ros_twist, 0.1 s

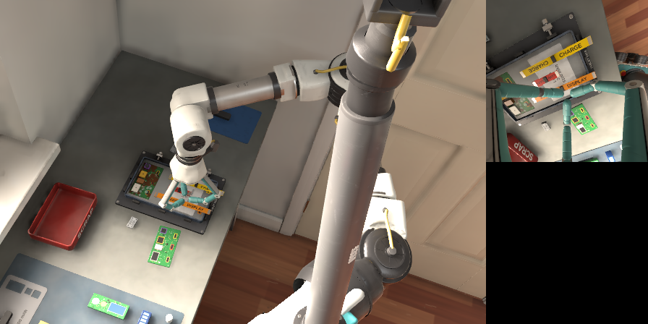R 504 -82 804, -3 4 -100, -92 38 4, 13, tips 0 -13 166, 11 7 166, -11 7 166. Camera -29 344 2037, 37 -42 -83, -62 -77 11

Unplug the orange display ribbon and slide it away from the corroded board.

twist: {linear: {x: 0.006, y: 0.003, z: 0.003}, angular: {x: 0.11, y: 0.04, z: 1.23}}
gripper: {position: 0.001}
thumb: {thumb_x: 0.000, thumb_y: 0.000, thumb_z: 0.010}
index: {index_x: 0.000, index_y: 0.000, index_z: 0.000}
middle: {middle_x: 0.000, middle_y: 0.000, middle_z: 0.000}
